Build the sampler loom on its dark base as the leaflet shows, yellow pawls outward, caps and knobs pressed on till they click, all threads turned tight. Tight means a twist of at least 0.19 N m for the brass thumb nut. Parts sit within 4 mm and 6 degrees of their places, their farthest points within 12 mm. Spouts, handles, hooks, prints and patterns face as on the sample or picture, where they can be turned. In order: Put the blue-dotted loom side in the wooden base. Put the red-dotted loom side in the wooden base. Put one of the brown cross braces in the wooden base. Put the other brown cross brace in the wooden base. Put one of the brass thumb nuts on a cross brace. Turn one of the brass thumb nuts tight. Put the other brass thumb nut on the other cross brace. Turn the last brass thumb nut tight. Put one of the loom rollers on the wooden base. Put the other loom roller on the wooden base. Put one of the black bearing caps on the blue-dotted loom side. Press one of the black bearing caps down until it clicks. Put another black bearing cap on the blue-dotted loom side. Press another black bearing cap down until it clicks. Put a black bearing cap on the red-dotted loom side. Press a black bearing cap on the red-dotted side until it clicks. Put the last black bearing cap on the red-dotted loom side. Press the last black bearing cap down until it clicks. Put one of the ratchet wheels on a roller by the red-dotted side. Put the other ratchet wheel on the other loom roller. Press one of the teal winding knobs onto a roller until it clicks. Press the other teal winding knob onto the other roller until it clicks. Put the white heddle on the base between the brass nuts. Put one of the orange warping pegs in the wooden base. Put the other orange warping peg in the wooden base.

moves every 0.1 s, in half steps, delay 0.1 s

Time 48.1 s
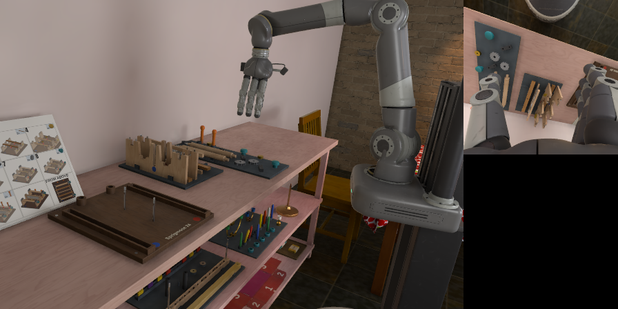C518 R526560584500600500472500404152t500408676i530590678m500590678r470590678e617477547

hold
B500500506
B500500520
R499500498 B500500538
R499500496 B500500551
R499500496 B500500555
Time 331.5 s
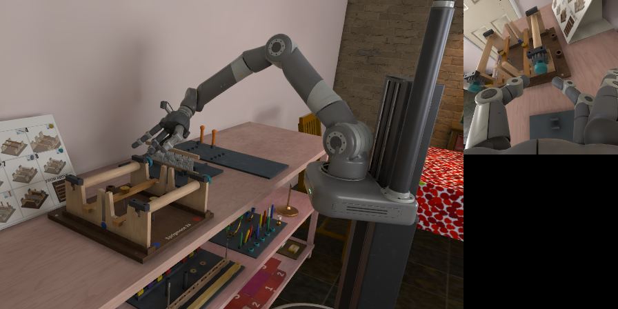C518 R444600564466556425431539561044t500465676i530622660m500533678r470622660e545510584

R509454549517526457500t500499500i500504496r500503497
R508460554519528459500
R506466556519530461500i500505496r500505496
R504472558519532463500i500503497
R504478562522532464500i500503497
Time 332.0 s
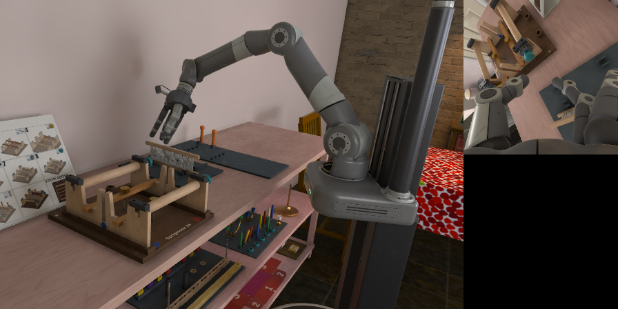C518 R447589579474579445469548582045t500465676i530623658m500533678r470622659e545500571

R504486564524534466500i500501499r500501499
R502496562524536468500
R502506560524536470500
R502516560526538474500
R500530554526538476500
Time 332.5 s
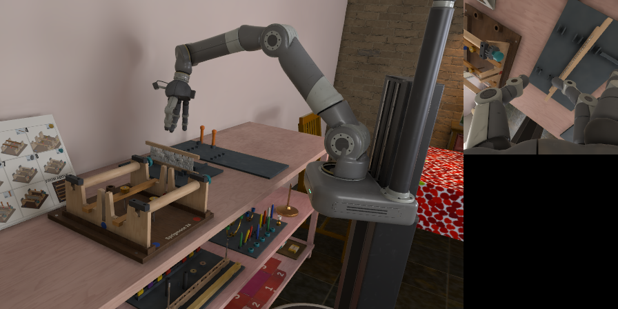C518 R449588597487595470513531594045t500465676i530625657m500533678r470625657e539501565

R499542546527538478500
R498556534529538480500
R500562522527536484500
R499552510519524491500
R498536504512512495500
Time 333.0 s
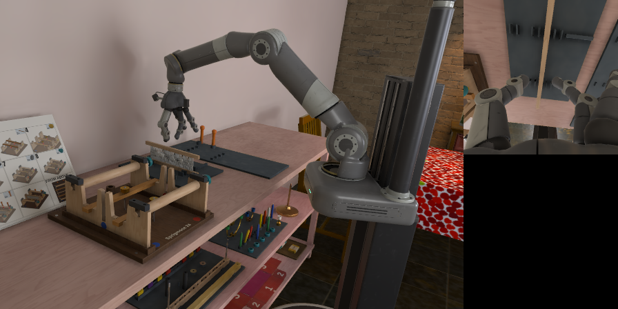C518 R449601608499600496550504587045t500465676i530625657m500533678r470625657e530506558

R500518502
hold
R502502498500500500500
hold
R500500500
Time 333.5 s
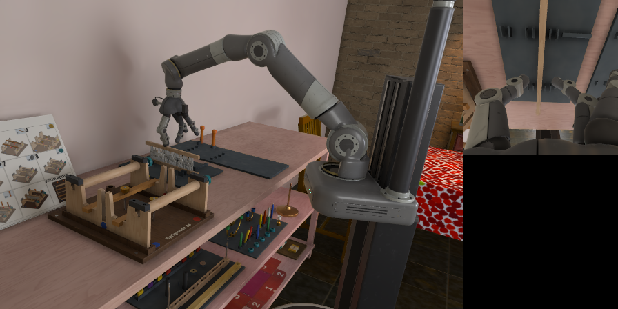C518 R449605608500600500553500585045t500465676i530625657m500533678r470625657e528508556

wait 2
R500502500t500504500m500496500
R500504500t500505500m500495500
R500506500
R500508500t500505500m500495500
R500518500t500504500m500495500
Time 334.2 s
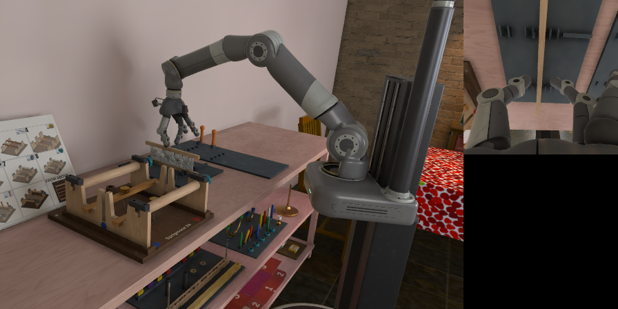C518 R449606608500600500553500585036t500469676i530625657m500528678r470625657e528508556

R500528500t500504500m500495500
R498530500t500504500m500495500
R500524500t500504500m500495500
R502514500t500504500m500495500
Rt500504500m500495500
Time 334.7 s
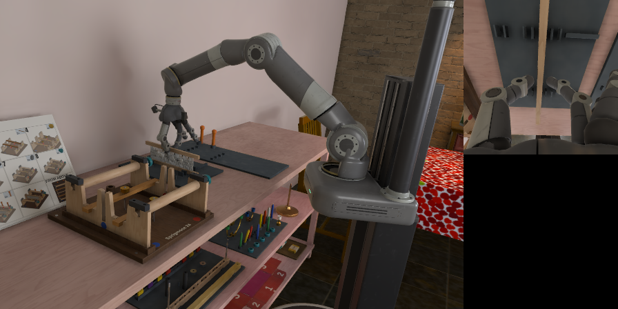C518 R449612608500600500553500585023t500475676i530625657m500521678r470625657e526510556

Rt500504500m500495500
Rt500504500m500495500
Rt500504500m500495500
Rt500504500m500495500
Rt500504500m500495500
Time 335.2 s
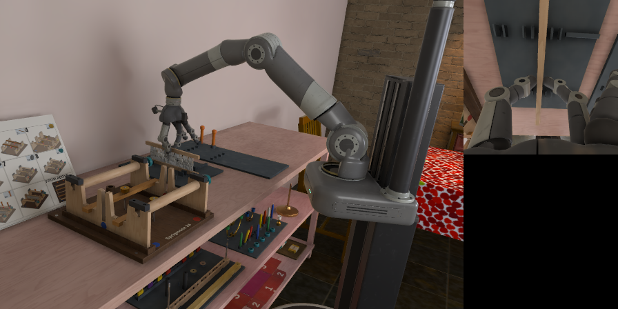C518 R449613608500600500553500585010t500480676i530625657m500514678r470625657e526510556

Rt500504499i500499501m500493497
Rt500514494i500494505m500477488r500495504
Rt500524488i500493506m500464478r500493506
Rt500527486i500493506m500461475r500493506
Ri500492506m500460475r500492506
R500496500i500492506r500492506
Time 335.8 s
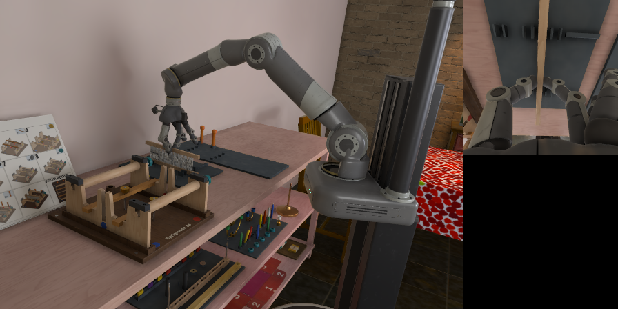C518 R449613608500600500553500585005t500483675i530618663m500511677r470618663e526510556

R500480500i500492506r500492506
R500458498500498500500i500492505r500492505
R499436486500490500500i500492505r500492505
R498422472500482500500r500493504
R496422448500472500500i500494503r500493504
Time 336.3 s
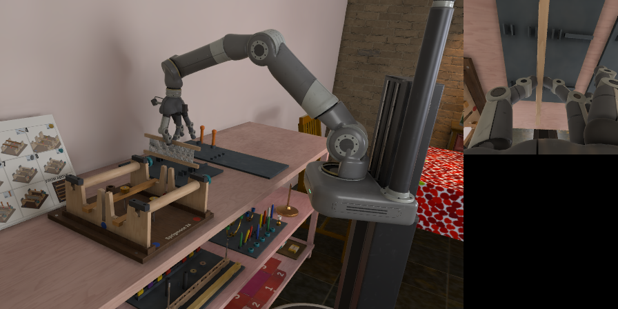C518 R449602606500600500548500588004t500483675i530605671m500511677r470606671e528507555

R495428428500466500500
R494436416500462498500i500495502r500495502
R494444410500460498500i500495502e526470472
R493452406500460498500i500495502r500497501
R495454404500460500500r500496501
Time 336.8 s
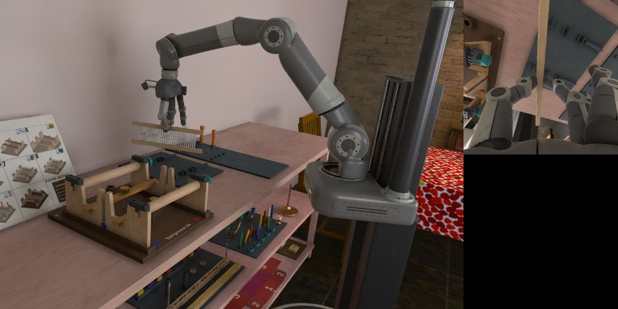C518 R447584585500600500515500599004t500483675i530597675m500511677r470598675e536497547

R493458402498460500500
R493462400498460498500
R493466402500462498500
R493468400500462500500
R495472398500460500500
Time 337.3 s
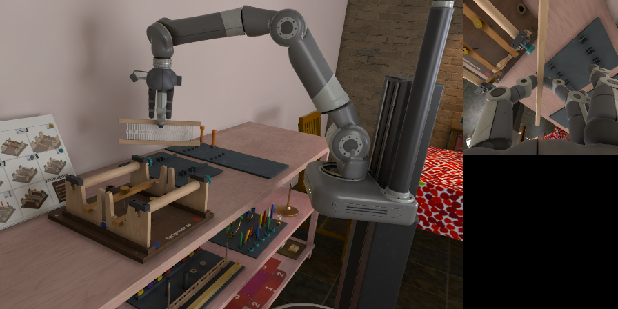C518 R445573557500600501477499597004t500483675i530595676m500511677r470594676e541492538

R493474398498460498500
R493478398498460498500
R493482396500460500500
R495486396500462500500
R493492396498462500500
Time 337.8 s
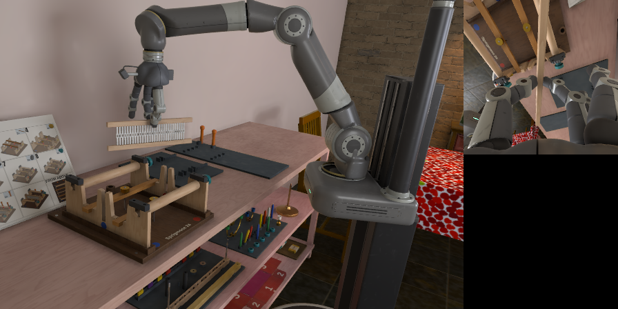C518 R444567528500600501441500581004t500483675i530595676m500511677r470594676e542490530

R493502396498462500500
R495512398500462500500
R494528414500468500500
R496544436500474500500
R498544468498484500500
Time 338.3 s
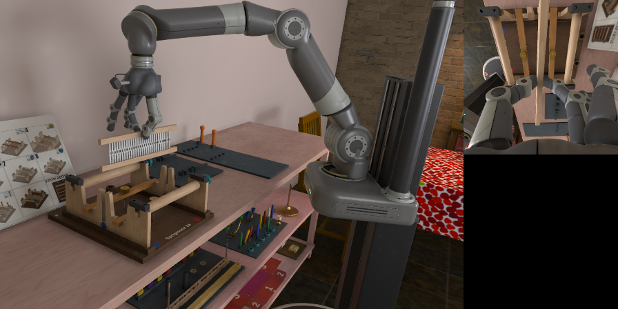C518 R442571501500600501417500556004t500483675i530595676m500511677r470594676e539493522

R501532488498492500500
R500514500
hold
hold
hold
hold
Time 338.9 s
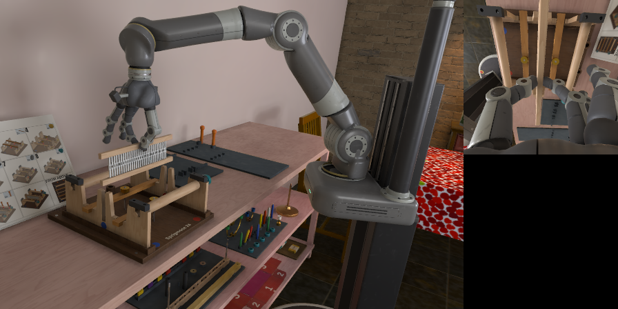C518 R442577499500600500414500551004t500483675i530595676m500511677r470594676e537495520

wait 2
R502512498502500504500
R502524496505500508500
R502524496
R500524500502500502500
R500538502
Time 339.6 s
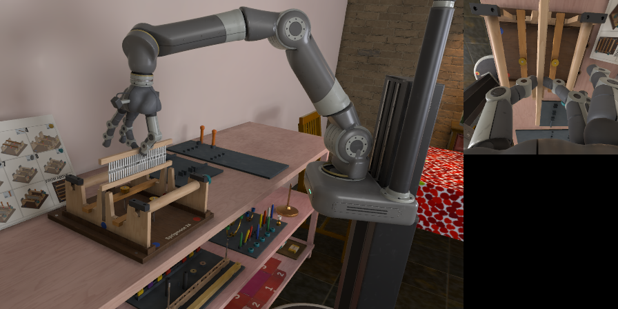C518 R442581498497600502414496551004t500483675i530595676m500511677r470594676e538494520

R500552500
R500562500
R500564500
R500556500
R500540500
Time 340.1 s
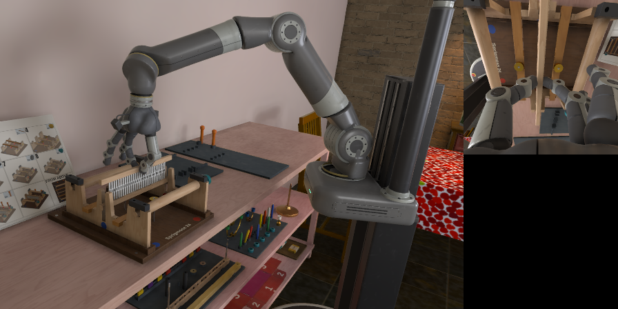C518 R442596498497600503414496551004t500483675i530595676m500511677r470594676e535496519

R502528500
R502520500
R500510500
hold
hold
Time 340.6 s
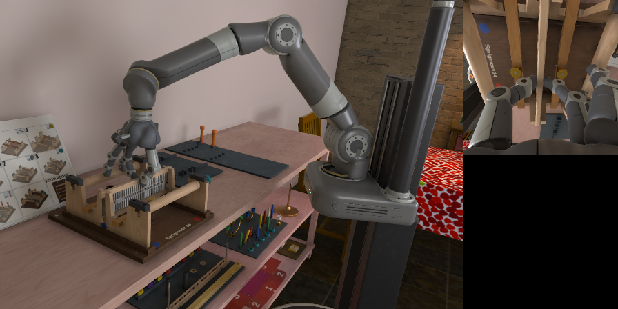C518 R442603498497600503414496551004t500483674i530595676m500511677r470594676e533498519

Rt500513495m500478490
R500500500t500499500m500499500
Rt500498500m500501500
R500500500t500498500m500502500
Rt500497500m500503500
Rt500492500i500508496m500511500r500509496
Rt500482501i500516491m500519500r500519490
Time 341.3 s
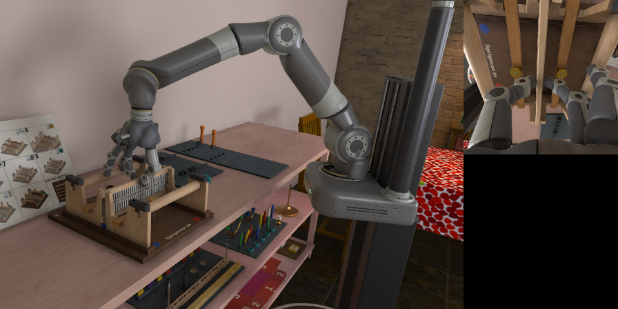C518 R442603498497600503414496551011t500480675i530595676m500514678r470594676e533498519

R500496500t500482501i500517490m500520500
R500478500t500488500i500516490r500519488
R502460506500502500500i500512491r500512491
R506454530500508502500t500498500i500510492m500502500r500509492
R508456558502516502500i500507494r500504496
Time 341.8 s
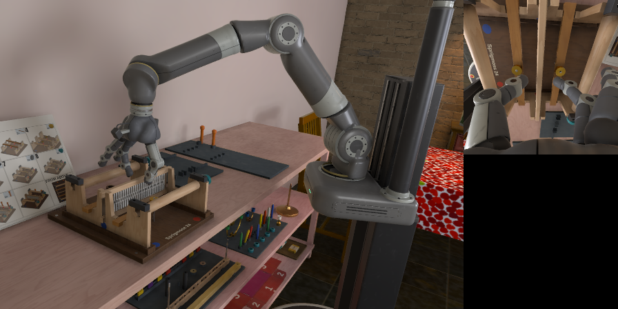C518 R442599499497600503414496551050t500462676i530617663m500536678r470620661e535497519

R514466583502522502500r500505496
R515480597502524502500i500503498r500508493e526478534
R517488605504526504500r500505496
R515490607504530504500r500503497
R517490605504532504500
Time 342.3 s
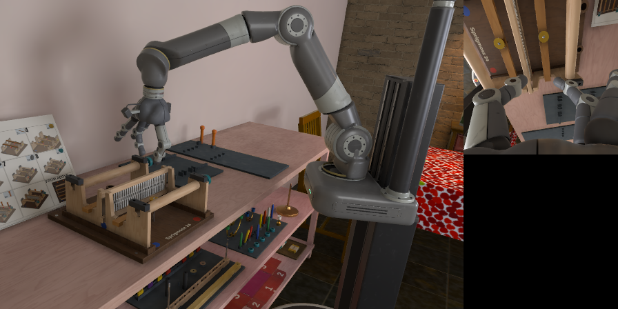C518 R445591522494600506427492568051t500462676i530625656m500536678r470624658e543490526

R517494605504530504500
R515496607504530506500
R515498605502532506500
R517498603502532506500
R517498605504532506500
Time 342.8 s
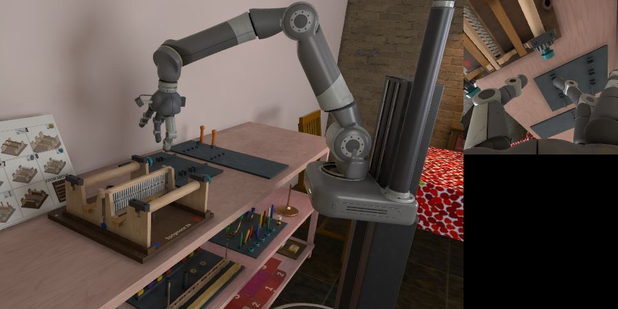C518 R450589551492599511451487586051t500462676i530625657m500536678r470625657e548487533

R515500607505530508500
R515502605503530508500
R517502605503530508500
R517502605503532508500
R517502605503532508500
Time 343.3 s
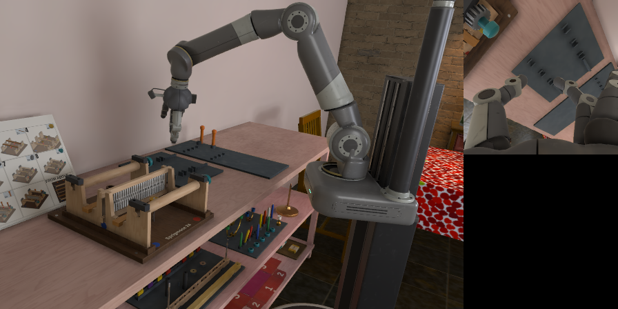C518 R454589581490598516480482596051t500462676i530625657m500536678r470625657e549487539

R515502605503530508500
R515502605503530510500
R517504605503530510500
R517504605503530510500
R517506605503530510500
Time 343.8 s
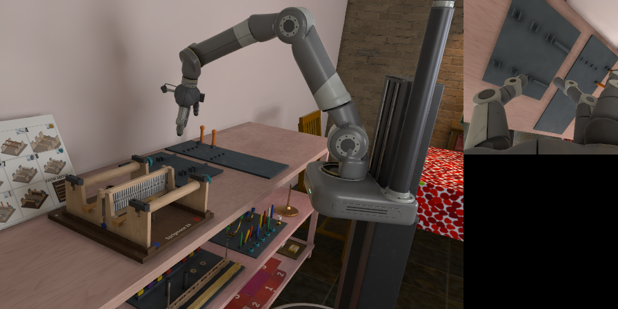C518 R459590611487597521512481597051t500462676i530625657m500536678r470625657e546489547

R515506605503530512500e491518541
R515506605503530512500e491520545
R517506605503530512500
R517508605501530512500
R517510605501530512500
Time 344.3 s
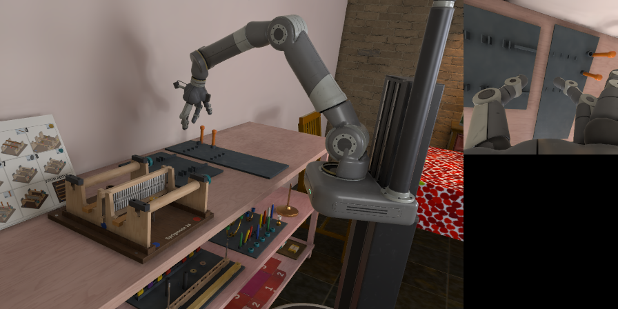C518 R464592641485595526542482589051t500462676i530625657m500536678r470625657e543495558

R517510605501530512500
R515510605503530514500
R515512605503528514500
R517514603501528514500
R517516603501528514500
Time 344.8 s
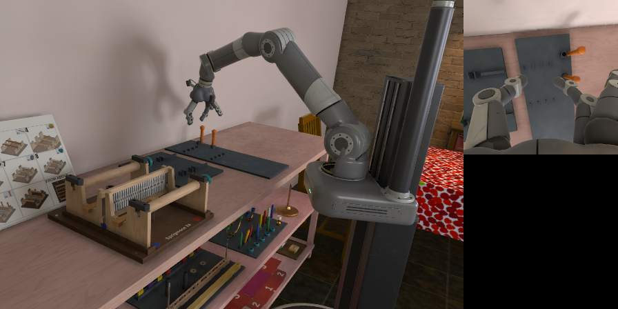C518 R468595670482593531567488573051t500462676i530625657m500536678r470625657e539506573

R515518603501526512500
R515522601501524512500
R515528593501522512500
R511530575501518510500
R507530548502512506500
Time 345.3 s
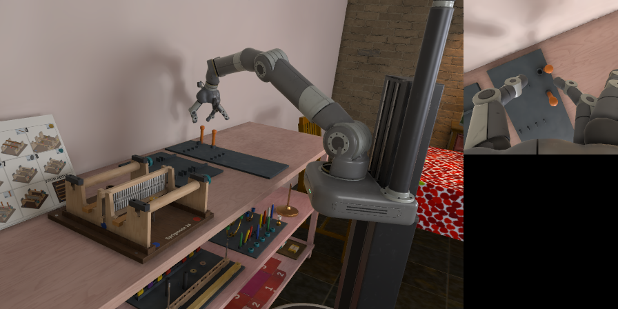C518 R473601699480592535584497554051t500462676i530625657m500536678r470625657e538525591

R504526522502506504500
R500514506
hold
hold
hold
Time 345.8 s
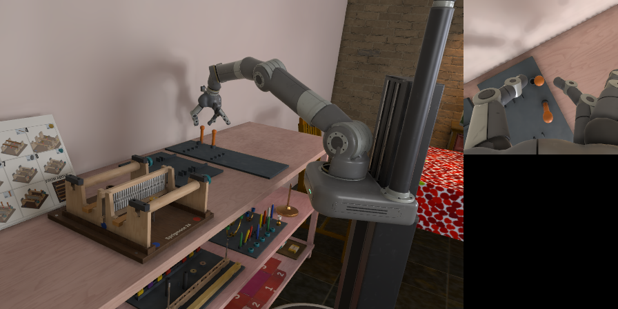C518 R474606706480591536587500549051t500462676i530625657m500536678r470625657e538532596

hold
hold
hold
R498512498t500508500m500492500
R498524498t500512500m500488500
R498528498t500512500m500488500
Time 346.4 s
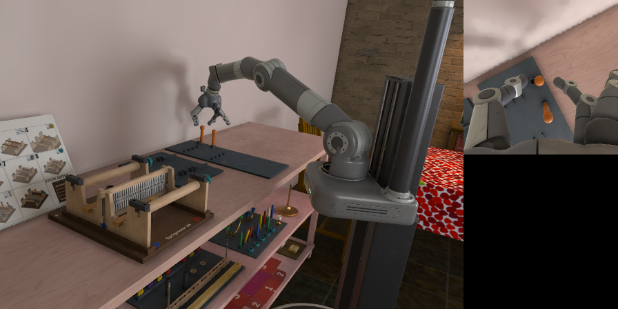C518 R474607705479591537587500549049t500463676i530625657m500535678r470625657e538532596

R500520498t500512500m500488500
R500510498t500512500m500488500
Rt500501500m500498500
Rt500504498i500498502m500494497r500497503
R500502500t500507497i500494505m500488495r500493506
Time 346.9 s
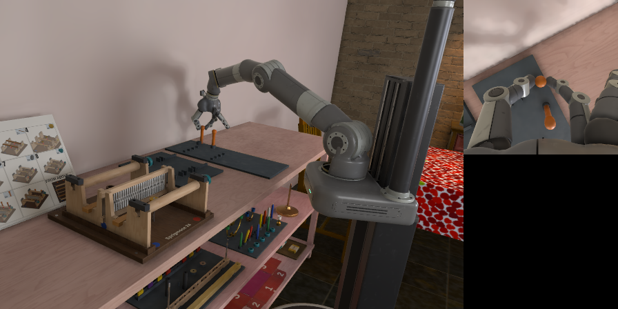C518 R473611705479591537587500549019t500477676i530625657m500520679r470625657e537533596

Rt500509497i500492507m500486495r500493506
Ri500493506r500492506
Rt500509497i500492506r500492506
Ri500491506r500492506
Ri500493505r500492505
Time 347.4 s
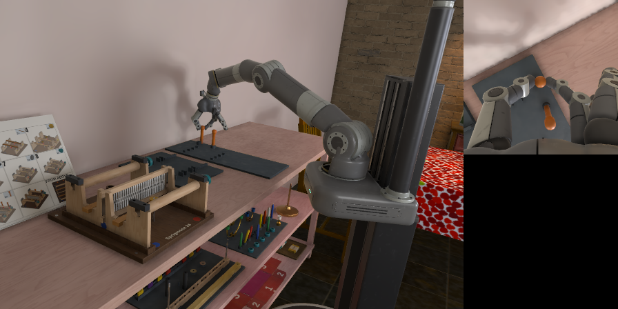C518 R473612705480591537587500549017t500478675i530616665m500518677r470615665e537533596

Ri500492505r500492505
Ri500492505r500492505
Ri500495503r500492505
Ri500496502r500493504
hold
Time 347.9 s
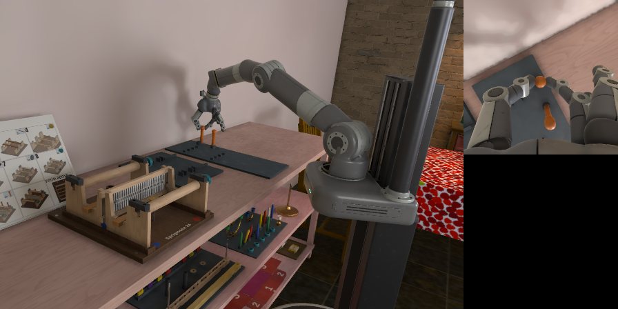C518 R473612705480591537587500549017t500478675i530604672m500518677r470603673e537533596

R500496500i500497501
R500480498i500497502
R498460494i500496502r500499500
R488452471500496500500
R478454443500492500500i500499500r500499500
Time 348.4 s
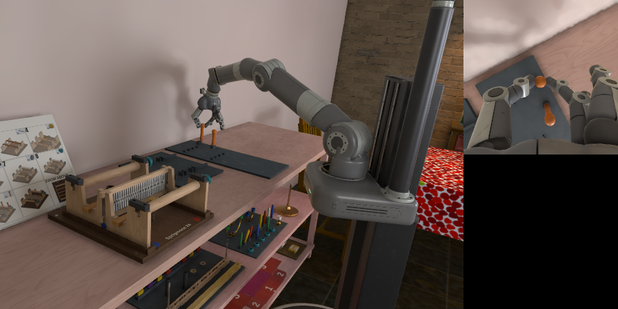C518 R473607705479591537587500549017t500478675i530599675m500518677r470598675e537531595

R468462420498490498500i500499500r500497501
R466470408498488496500
R463480402498486496500i500497501
R461484400498484498500e504448448
R461486400498484498500
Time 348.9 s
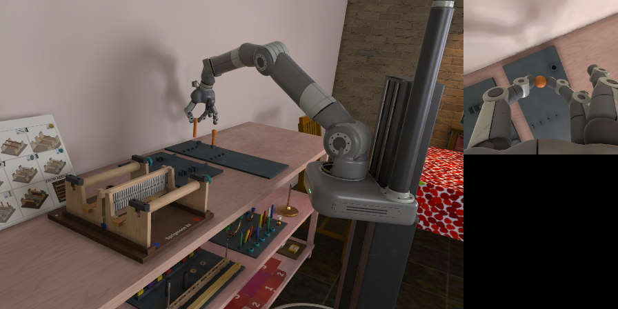C518 R465598683477591534582499558017t500478675i530596676m500518677r470595676e536515580

R463488402498484498500
R461490400498484498500
R461490400498484498500
R461490402498484498500
R461492402496486498500
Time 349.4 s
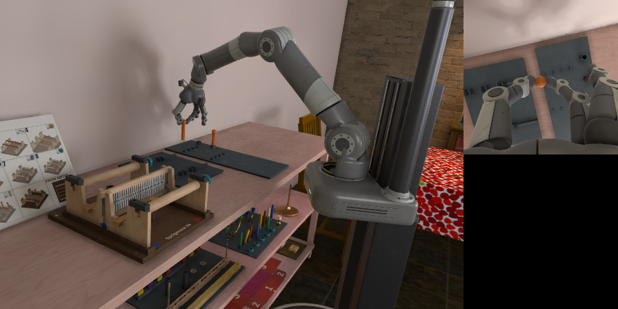C518 R454595655473592529571499570017t500478675i530595676m500518677r470595676e537503566

R461492400498486498500
R461494400498484498500
R461494400498484498500
R461496402498484498500
R461496400498484500500
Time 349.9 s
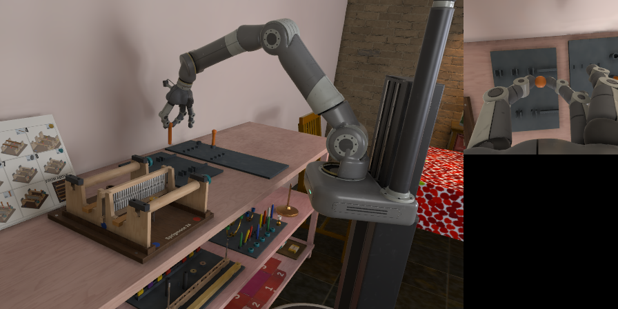C518 R443593627470593523560499580017t500478675i530595676m500518677r470595676e537498554

R461496400498484500500
R463496402500484500500
R461496402500484500500
R461496400498484500500
R461498400498484500500e496498478
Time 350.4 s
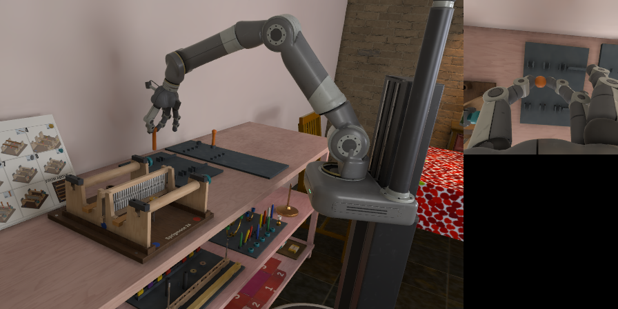C518 R432592599467593518547499588017t500478675i530595676m500518677r470595676e537495543

R461500400500484502500
R461500402500484502500
R463502400498484500500
R461502400498484502500
R461502402500484502500
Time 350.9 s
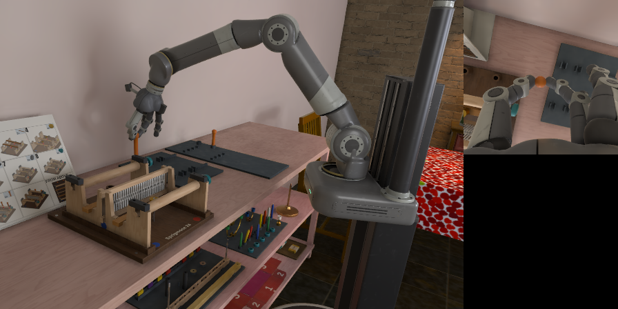C518 R421592571464593512533500594017t500478675i530595676m500518677r470595676e535496536

R461502400500484502500
R461504400500484502500
R461504402500484502500
R461506402500484504500
R463510402500484504500
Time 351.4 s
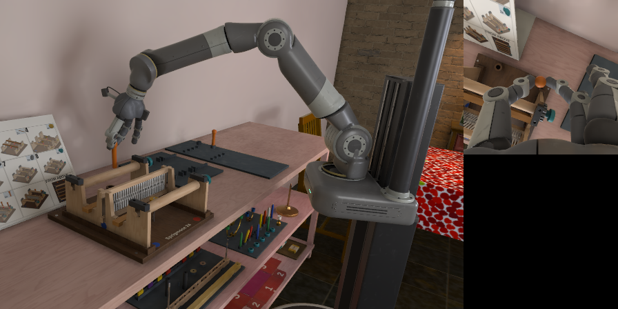C518 R409593543461592507518500598017t500478675i530595676m500518677r470595676e530500527

R463512400500486502500
R461514402500486502500
R466522412500488504500
R471526428500490504500
R483528455
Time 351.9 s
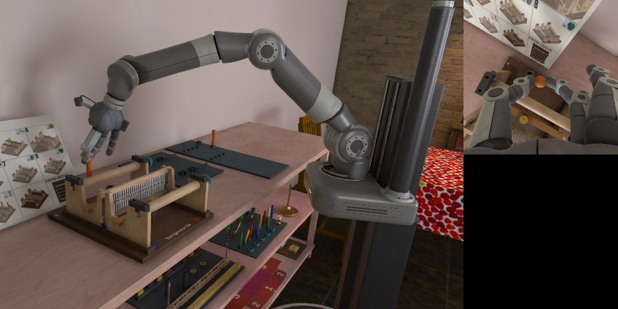C518 R399597516459591502505500600017t500478675i530595676m500518677r470595676e523508518

R490526479498496502500
R498514494
R500502502500500500500
hold
hold
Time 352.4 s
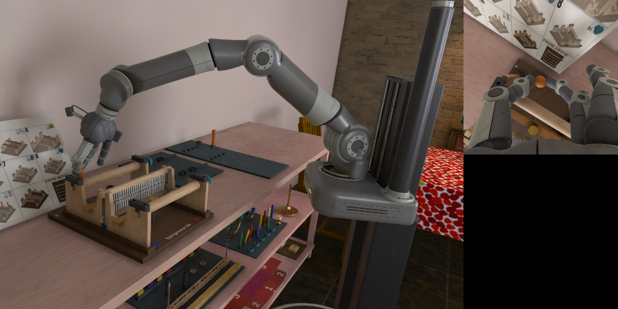C518 R396602509458591501501500600017t500478675i530595676m500518677r470595676e520512515

hold
hold
hold
R500508500t500512496i500502499m500483494r500502499
R502516500500500498500t500521491i500504498m500470486r500504498
R502518500t500527487i500503499m500460478r500503499
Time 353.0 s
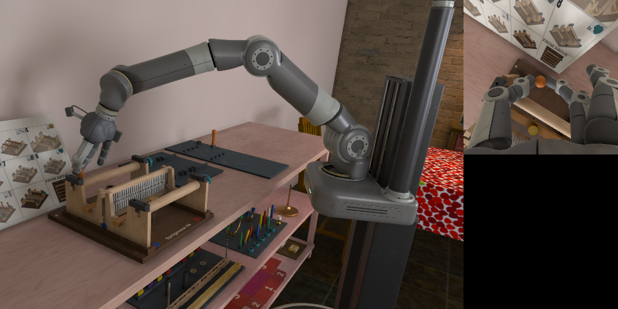C518 R396602509458591501501500600017t500478675i530595676m500518677r470595676e520512515

R500514500t500527487i500501500r500501500
R500508500t500527487i500498501m500459477r500498501
Rr500497501
Ri500498501
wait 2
R502512500
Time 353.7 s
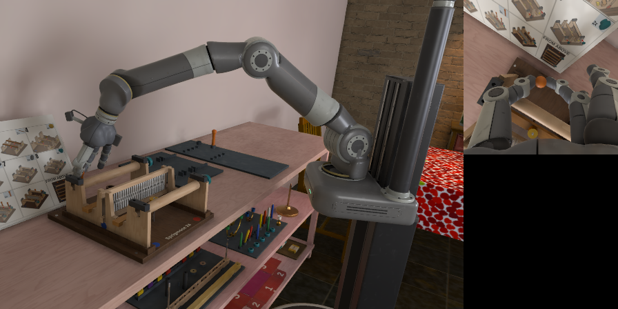C518 R396605509459591501501500600015t500480675i530595676m500518677r470595676e519514515

R502522500
R502530500
R502538500
R502546498
R504552498
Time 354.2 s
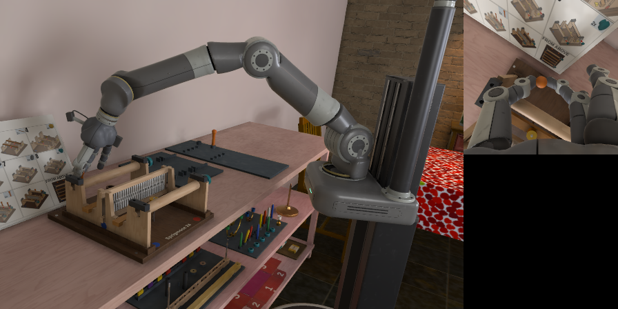C518 R396606510457590501501500600015t500481674i530595676m500519677r470595676e519513515

R504552496
hold
hold
hold
hold
R503538492
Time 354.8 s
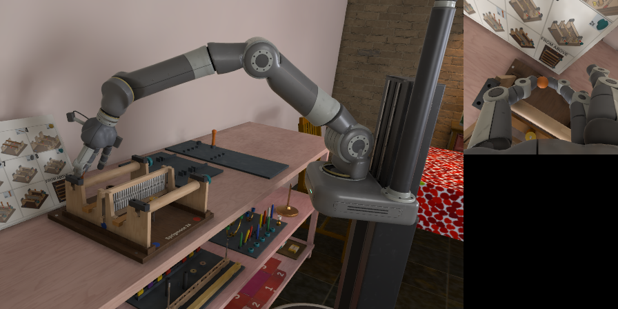C518 R396606511457590501502500600015t500483672i530595676m500521677r470595676e519514515

R503524492
R503512492
R504498494
R502488496
R500480498e503494510
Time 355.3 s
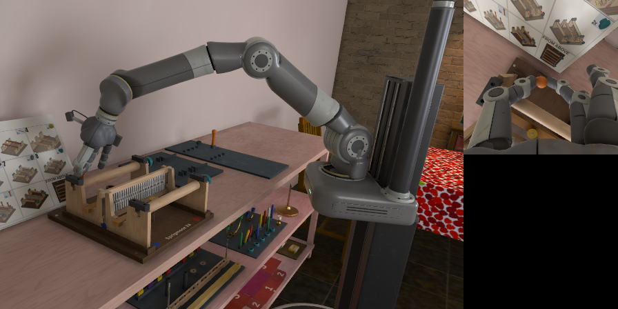C518 R397605509459591501501500600015t500481674i530595676m500519677r470595676e519514515

R500484500
R500494502
hold
hold
hold
